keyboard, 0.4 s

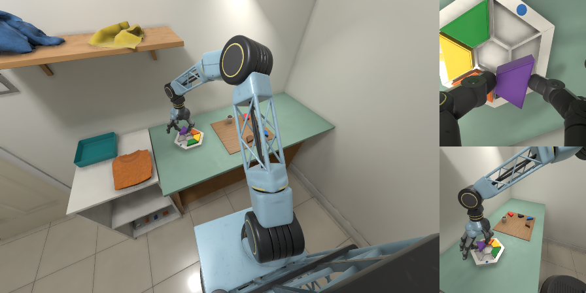R -238 655 723, -3 100 0, -99 -3 10, 38, tips 0 -32 175, 30 95 176, 0 29 178, -30 95 176. Camera 741, 0 75 66, 100 0 0

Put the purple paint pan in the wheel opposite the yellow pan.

> a17 f14 s9 q7 x15
